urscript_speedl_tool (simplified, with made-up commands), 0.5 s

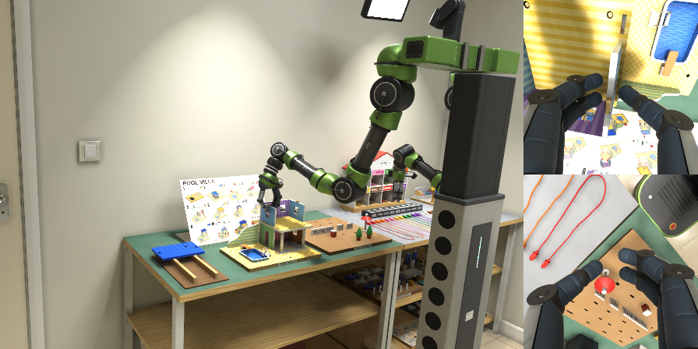R 668 475 2051, 0 100 1, -11 1 -99, 17, tips 0 -18 145, 12 17 146, -12 16 146. L 59 485 1802, 10 99 8, -82 13 -56, 17, tips 0 18 145, 12 -17 147, -12 -17 147. Base. Camera 680, 1 19 98, 100 -5 0

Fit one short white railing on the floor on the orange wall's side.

right: speedl(in_tool([0.000, 0.000, 0.000, 0.00, 0.00, 0.00]), a=5)
right: rq_move(221)
right: set_thumb([0.000, 0.000, 0.000])
right: set_index([0.000, 0.000, 0.000])
right: set_middle([0.000, 0.000, 0.000])
left: speedl(in_tool([-0.002, -0.028, -0.143, 0.00, 0.01, 0.09]), a=5)
left: rq_move(219)
left: set_thumb([0.000, 0.000, 0.000])
left: set_index([0.000, 0.000, 0.000])
left: set_middle([0.000, 0.000, 0.000])
set_base([0.000, 0.000, 0.000])
